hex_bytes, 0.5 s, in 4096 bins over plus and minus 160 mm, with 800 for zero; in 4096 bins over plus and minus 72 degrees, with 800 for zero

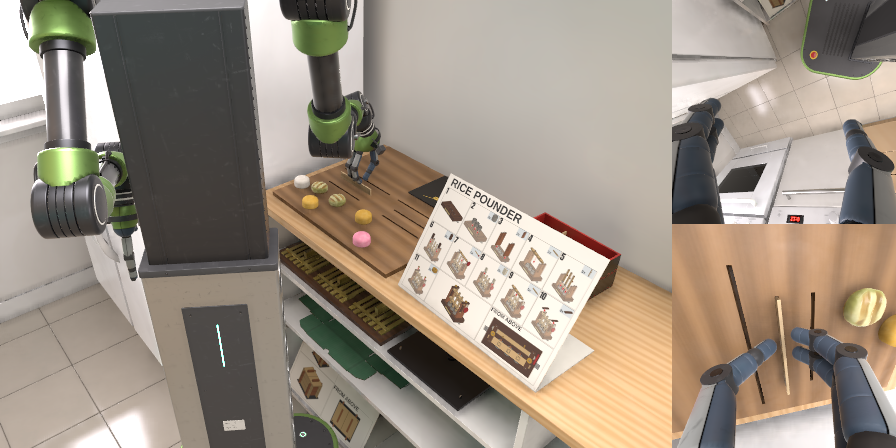R 58 931 1639, -12 99 -10, -78 -16 -60, 15, tips 0 -17 146, 12 16 147, -12 16 147. L -489 864 1195, -3 97 25, 12 25 -96, 126, tips 0 75 145, 12 -74 147, -12 -74 147. Base. Camera 987, -1 56 83, 100 2 0

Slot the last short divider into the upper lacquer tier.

8177F1909800800800E08800800800800800800800800800800800800800800800000800800800800800800800800800800800800
